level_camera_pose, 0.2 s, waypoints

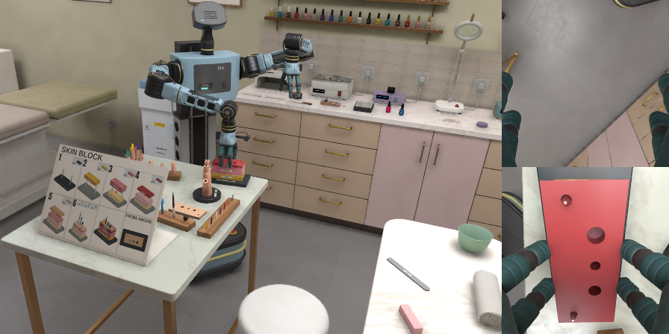R -67 720 1650, 0 100 0, -20 0 -98, 50, tips 19 -33 130, 19 33 131, -19 33 131, -19 -33 131. L 195 481 1911, 0 100 0, -26 0 97, 112, tips 19 66 131, 19 -66 131, -19 -66 131, -19 66 131. Base. Camera 809, 2 41 91, 100 -4 0
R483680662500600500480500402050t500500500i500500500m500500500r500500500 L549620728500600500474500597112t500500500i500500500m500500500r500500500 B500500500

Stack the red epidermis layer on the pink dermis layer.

R483680662500600500480500402035t500514497i500478495m500478495r500523494
